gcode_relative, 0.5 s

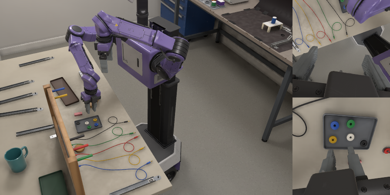R 459 65 89, 11 -4 -99, 99 -2 11, 28. L 393 177 417, 0 0 -100, -70 -71 0, 94. Base. Camera 962 1199 1169, -47 -61 -64, -79 62 0

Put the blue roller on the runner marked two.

T1 G91 G1 X2.9 Y29.9 Z-22.7 A1.7 B4.1 C-11.7 S27.2
